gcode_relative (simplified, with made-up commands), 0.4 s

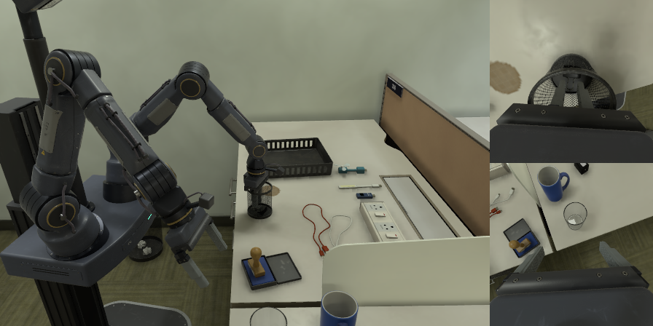R 497 -262 223, 50 -4 -87, -7 -100 0, 110. L 498 271 42, 0 0 -100, -24 -97 0, 22. Camera 716 -872 796, -20 87 -45, 98 21 -3

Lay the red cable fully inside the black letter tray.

T2 G91 G1 X0.9 Y0.1 Z45.5
